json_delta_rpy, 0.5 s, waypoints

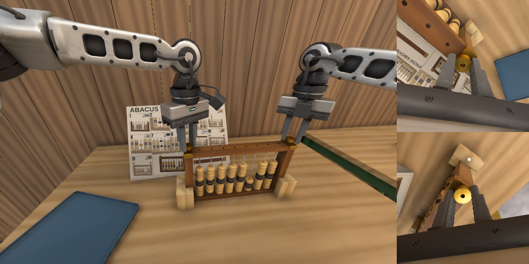R 543 -136 223, 0 0 -100, -32 -95 0, 25. L 413 147 222, 0 0 -100, -86 52 0, 23. Base. Head 17 27. Camera 127 27 419, 85 27 -45, 30 -95 0

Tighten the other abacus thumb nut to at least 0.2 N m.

{"right": {"rotation": {"roll": 0.0, "pitch": 0.0, "yaw": -59.9}, "grip": 0.00}, "left": {"position": {"x": -0.2, "y": 0.1, "z": -0.1}, "rotation": {"roll": 0.0, "pitch": 0.0, "yaw": -59.8}, "grip": 0.00}, "base": {"forward": -0.2, "left": 0.1, "turn_left": 0.0}, "head": {"pan": -0.1, "tilt": 0.0}}
